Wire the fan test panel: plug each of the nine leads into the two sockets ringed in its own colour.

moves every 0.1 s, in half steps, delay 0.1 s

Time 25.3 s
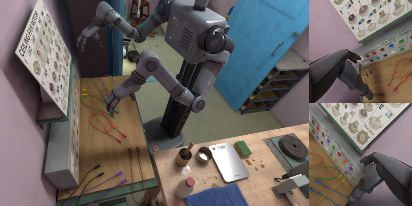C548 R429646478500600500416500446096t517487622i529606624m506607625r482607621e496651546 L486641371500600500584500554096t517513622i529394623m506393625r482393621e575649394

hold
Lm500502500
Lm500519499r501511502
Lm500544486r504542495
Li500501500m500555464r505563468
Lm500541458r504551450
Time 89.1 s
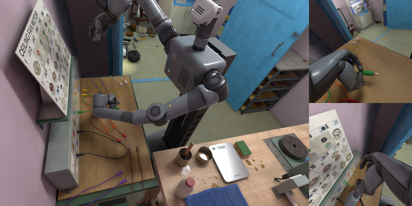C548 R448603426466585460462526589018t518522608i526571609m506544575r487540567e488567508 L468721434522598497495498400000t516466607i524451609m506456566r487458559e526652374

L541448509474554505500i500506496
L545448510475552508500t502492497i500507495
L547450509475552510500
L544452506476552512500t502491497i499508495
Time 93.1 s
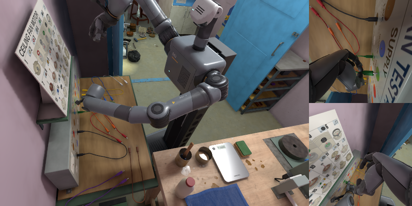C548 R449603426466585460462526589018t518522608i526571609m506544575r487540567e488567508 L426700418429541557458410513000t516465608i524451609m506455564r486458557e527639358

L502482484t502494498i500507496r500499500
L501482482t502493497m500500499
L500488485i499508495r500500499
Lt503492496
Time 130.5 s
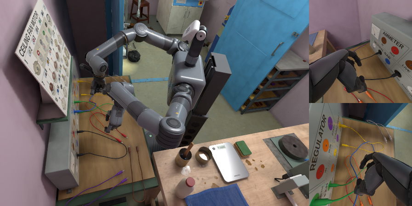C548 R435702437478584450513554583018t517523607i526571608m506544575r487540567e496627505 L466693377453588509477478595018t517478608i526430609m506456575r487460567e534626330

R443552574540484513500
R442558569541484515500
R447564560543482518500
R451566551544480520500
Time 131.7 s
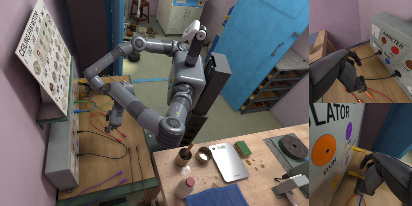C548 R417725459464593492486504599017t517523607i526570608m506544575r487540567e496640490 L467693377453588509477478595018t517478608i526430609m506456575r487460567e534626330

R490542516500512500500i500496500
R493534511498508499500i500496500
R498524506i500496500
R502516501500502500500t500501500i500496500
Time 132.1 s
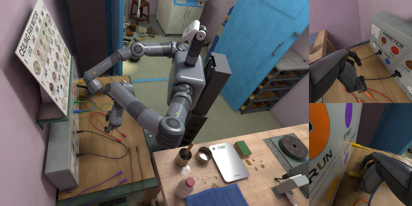C548 R415733462465593493493504600010t517528607i526565608m506544575r487540567e496647488 L466693377453588509477478595018t517478608i526430609m506456575r487460567e534626330

R500508500t500502500i500496500
R500506500t500503500i500496500
Rt500503500i500496500
Rt500503500i500496500
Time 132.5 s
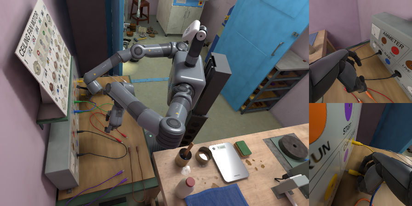C548 R415734461464593494493504600006t518530607i525560609m506544575r487540567e496649487 L467693377453588509477478595018t517478608i526430609m506456575r487460567e534626330

Rt500503500i500496500
Rt500503500i500496500
Rt500504500i500496500
Ri500496500
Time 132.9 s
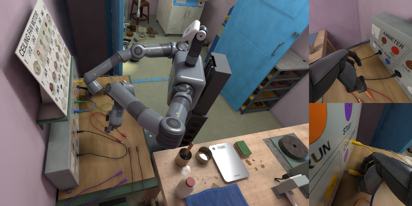C548 R415734461464593494493504600000t518533607i525555609m506544575r487540567e496649487 L467693377453588509477478595018t517478608i526430609m506456575r487460567e534626330

R501500502t499504500i499495500
R503498503t500504500
R510498503t500501499i500499499
R514498502t501507497i500494496m500500497r500500498
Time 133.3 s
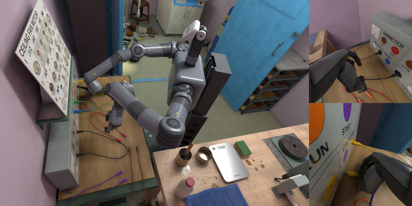C548 R416734462464593494493504600000t517535608i524552609m506544575r487540567e496647488 L466693377453588509477478595018t517478608i526430609m506456575r487460567e534626330

R514496502t501510495i499491494r500500497
R514492502t501506498i500494497m500500497r500500497
R514488504t501504498i500496498m500500497r500500497
R510482503m500500497r500500497e497486518
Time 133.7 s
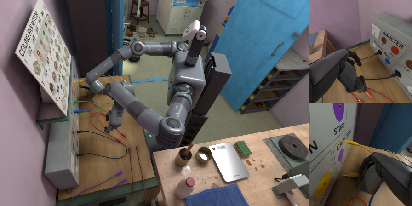C548 R419733463464593494493504600000t517536607i524551609m506544571r487540563e495644491 L466693377453588509477478595018t517478608i526430609m506456575r487460567e534626330

R506474500m500500497r500500497
R502474501m500500497r500500497
R500482500
hold
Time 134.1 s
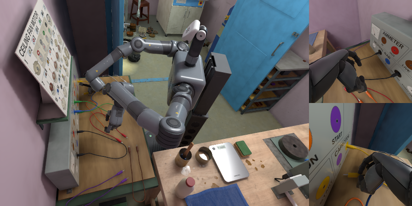C548 R420728463464593494493504600000t516536607i524551609m506544567r487540560e495641493 L467693377453588509477478595018t517478608i526430609m506456575r487460567e534626330

Rm500500498r500501499
hold
hold
R504474499490500499500
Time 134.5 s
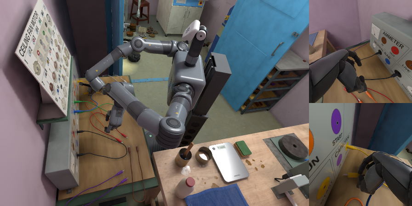C548 R420728462464593494493504600000t516536607i524551609m506544566r487541559e495640493 L466693377453588509477478595018t517478608i526430609m506456575r487460567e534626330

R509450498476502498500
R522436495462504496500m500500501r500501500
R537440491452504495500
R550452484448506494500m500500502r500500501
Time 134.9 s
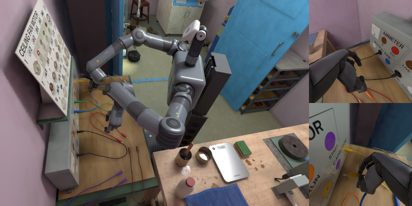C548 R425716460466589471496529596000t516536607i524551609m506544566r487542559e496629508 L466693377453588509477478595018t517478608i526430609m506456575r487460567e534626330

R554472477448506494500
R547492473448508494500m500500502r500500502
R532510471446508492500r500500502
R504530470446508492500
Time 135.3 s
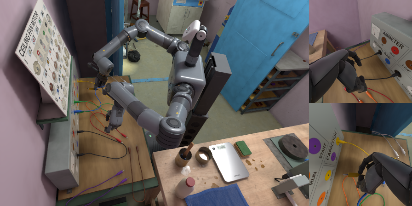C548 R434713454467574441503563577000t516536607i524551609m506544568r487542561e499629526 L467693377453588509477478595018t517478608i526430609m506456575r487460567e534626330

R477546469450510493500m500500501
R461546477462508496500
R461538483474506497500
R475522491
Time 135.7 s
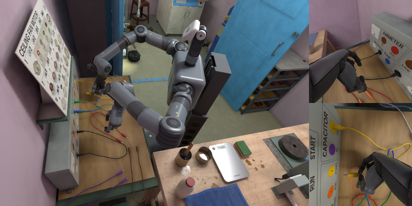C548 R428720448465555424510582556000t516536607i524551609m506544569r487541561e498643530 L466693377453588509477478595018t517478608i526430609m506456575r487460567e534626330

hold
hold
hold
Rm500500499r500500499
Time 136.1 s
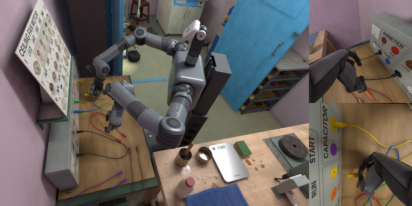C548 R427721448465554424510583554000t516536607i524551609m506544569r487541561e498645529 L467693377453588509477478595018t517478608i526430609m506456575r487460567e534626330

R500500500498500499500m500500498r500500498
R498500499
R486506496501502498500m500500498
R471514492502502492500
